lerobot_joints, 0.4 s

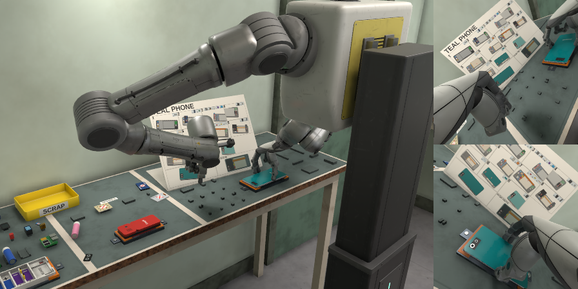R joints 34 48 -100 122 -13 -80 111, 399 -154 35, 1 1 -100, 100 -3 1, 64, tips 12 10 134, 26 90 136, 7 90 136, -11 44 71. L joints 40 58 -98 130 -7 -60 86, 411 145 98, 0 0 -100, -89 45 0, 0, tips 23 -48 87, 19 -52 135, 6 -47 80, -11 -43 72. Torso joints 899. Base. Camera -518 901 697, 69 -62 -37, -66 -75 2
{"right_j1.pos": 33.6, "right_j2.pos": 48.3, "right_j3.pos": -100.4, "right_j4.pos": 122.1, "right_j5.pos": -12.6, "right_j6.pos": -79.7, "right_j7.pos": 111.0, "right_grip.pos": 61, "right_thumb_x.pos": 12.0, "right_thumb_y.pos": 10.2, "right_thumb_z.pos": 134.0, "right_index_x.pos": 25.7, "right_index_y.pos": 89.8, "right_index_z.pos": 135.5, "right_middle_x.pos": 7.1, "right_middle_y.pos": 90.0, "right_middle_z.pos": 135.6, "right_ring_x.pos": -10.6, "right_ring_y.pos": 43.6, "right_ring_z.pos": 71.1, "left_j1.pos": 40.0, "left_j2.pos": 58.2, "left_j3.pos": -98.3, "left_j4.pos": 130.2, "left_j5.pos": -7.3, "left_j6.pos": -59.6, "left_j7.pos": 86.3, "left_grip.pos": 0, "left_thumb_x.pos": 22.6, "left_thumb_y.pos": -47.9, "left_thumb_z.pos": 86.6, "left_index_x.pos": 18.5, "left_index_y.pos": -51.8, "left_index_z.pos": 134.6, "left_middle_x.pos": 6.3, "left_middle_y.pos": -46.6, "left_middle_z.pos": 80.5, "left_ring_x.pos": -10.7, "left_ring_y.pos": -43.3, "left_ring_z.pos": 71.6, "t1.pos": 898.7, "forward.pos": 0.0, "left.pos": 0.0, "turn_left.pos": 0.0}

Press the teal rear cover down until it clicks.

{"right_j1.pos": 32.5, "right_j2.pos": 46.6, "right_j3.pos": -98.4, "right_j4.pos": 122.7, "right_j5.pos": -11.1, "right_j6.pos": -84.9, "right_j7.pos": 112.7, "right_grip.pos": 50, "right_thumb_x.pos": 13.2, "right_thumb_y.pos": 16.4, "right_thumb_z.pos": 134.1, "right_index_x.pos": 25.7, "right_index_y.pos": 82.9, "right_index_z.pos": 135.6, "right_middle_x.pos": 7.1, "right_middle_y.pos": 83.0, "right_middle_z.pos": 135.6, "right_ring_x.pos": -10.6, "right_ring_y.pos": 43.7, "right_ring_z.pos": 71.2, "left_j1.pos": 40.0, "left_j2.pos": 58.2, "left_j3.pos": -98.3, "left_j4.pos": 130.3, "left_j5.pos": -7.3, "left_j6.pos": -59.6, "left_j7.pos": 86.2, "left_grip.pos": 0, "left_thumb_x.pos": 22.8, "left_thumb_y.pos": -48.4, "left_thumb_z.pos": 87.4, "left_index_x.pos": 18.4, "left_index_y.pos": -52.4, "left_index_z.pos": 134.6, "left_middle_x.pos": 6.3, "left_middle_y.pos": -46.6, "left_middle_z.pos": 80.4, "left_ring_x.pos": -10.8, "left_ring_y.pos": -43.6, "left_ring_z.pos": 71.8, "t1.pos": 898.7, "forward.pos": 0.1, "left.pos": 0.0, "turn_left.pos": 0.0}
